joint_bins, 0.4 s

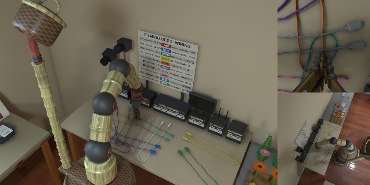R joints -14 31 33 80 0 36 -90, 625 153 881, -1 0 -100, 97 24 -1, 0. Torso joints 294. Base. Camera -595 -626 2271, 66 41 -63, 52 -85 -1

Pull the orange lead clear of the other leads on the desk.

128 124 128 130 130 129 126 33 128 128 128 128
